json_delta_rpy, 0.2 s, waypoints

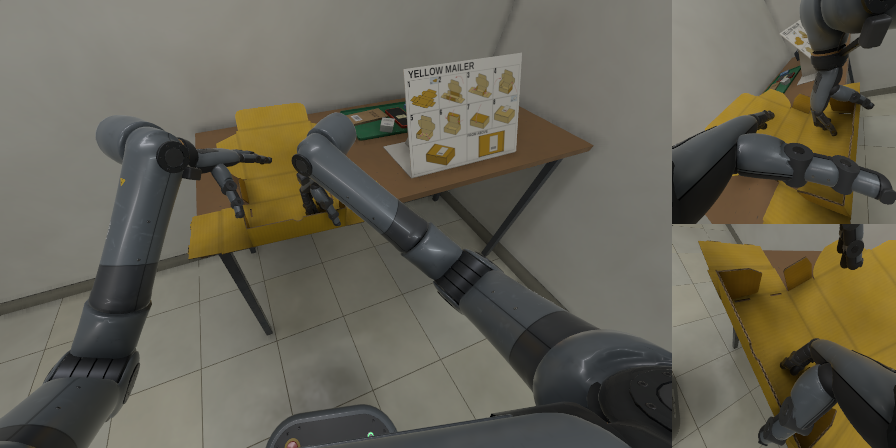R 572 -30 787, -30 -24 -92, 73 56 -39, 82, tips 17 -4 124, 28 95 127, 6 96 125, -17 93 121. L 586 150 873, 2 -15 -99, -83 55 -10, 96, tips 92 25 86, 33 -142 97, 6 -145 108, -21 -138 102. Base. Head -7 49. Camera 125 -9 1260, 66 -8 -75, -12 -99 0

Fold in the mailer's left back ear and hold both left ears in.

{"right": {"position": {"x": -1.5, "y": -2.9, "z": -10.8}, "rotation": {"roll": -1.2, "pitch": 1.5, "yaw": -0.1}, "thumb": {"thumb_x": -0.6, "thumb_y": 0.8, "thumb_z": 0.1}, "index": {"index_x": 1.0, "index_y": 3.5, "index_z": -1.9}, "middle": {"middle_x": 0.0, "middle_y": 0.7, "middle_z": 0.1}, "ring": {"ring_x": -0.4, "ring_y": -0.3, "ring_z": 0.0}}, "left": {"position": {"x": 15.7, "y": 10.5, "z": -20.4}, "rotation": {"roll": -9.7, "pitch": -3.4, "yaw": -13.9}, "thumb": {"thumb_x": 17.4, "thumb_y": -7.8, "thumb_z": -19.3}, "index": {"index_x": 0.1, "index_y": -0.6, "index_z": -0.7}, "middle": {"middle_x": 0.0, "middle_y": -7.5, "middle_z": -5.8}, "ring": {"ring_x": -0.1, "ring_y": -4.5, "ring_z": -3.0}}, "base": {"forward": -0.2, "left": 0.0, "turn_left": 0.0}}
